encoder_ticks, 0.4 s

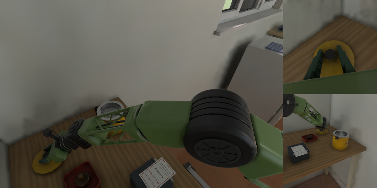R joints -5 62 64 82 21 82, 1257 184 30, 70 41 -58, 51 -86 0, 41. Torso joints 552. Base. Camera 746 299 660, 32 -69 -65, -90 -43 1
1995,2749,2774,2985,2286,2983,41,552,0,0,2048

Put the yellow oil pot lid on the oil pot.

1994,2748,2775,2986,2286,2982,16,552,0,0,2048
